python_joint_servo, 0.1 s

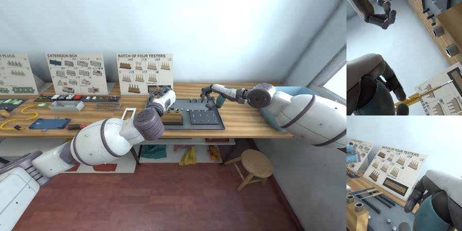R joints 78 64 -54 114 78 -31 20, 728 -170 143, 14 52 -84, 84 39 38, 10, tips 24 37 133, 26 80 135, 8 54 93. L joints 76 39 -62 131 -21 -70 -13, 732 76 224, 89 46 -7, -46 88 -8, 0, tips 24 -43 133, 27 -71 136, 9 -56 79. Torso joints 392. Base. Head 0 45. Camera 231 0 545, 71 0 -71, 0 -100 0
right.servo_j([1.369, 1.117, -0.934, 1.996, 1.362, -0.541, 0.348])
right.gripper.move(0.010)
right.move_thumb(0.024, 0.037, 0.133)
right.move_index(0.026, 0.080, 0.135)
right.move_middle(0.008, 0.054, 0.093)
left.servo_j([1.324, 0.688, -1.090, 2.292, -0.375, -1.229, -0.231])
left.gripper.move(0.000)
left.move_thumb(0.024, -0.043, 0.133)
left.move_index(0.027, -0.071, 0.136)
left.move_middle(0.009, -0.056, 0.079)
torso.move(0.392)
base.move(0.000, 0.000, 0.000)
head.move(0.000, 0.786)

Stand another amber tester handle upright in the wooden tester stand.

right.servo_j([1.367, 1.116, -0.935, 1.996, 1.361, -0.540, 0.348])
right.move_middle(0.008, 0.054, 0.092)
left.servo_j([1.299, 0.691, -1.114, 2.298, -0.449, -1.239, -0.224])
left.move_thumb(0.025, -0.050, 0.129)
left.move_index(0.028, -0.063, 0.132)
torso.move(0.393)
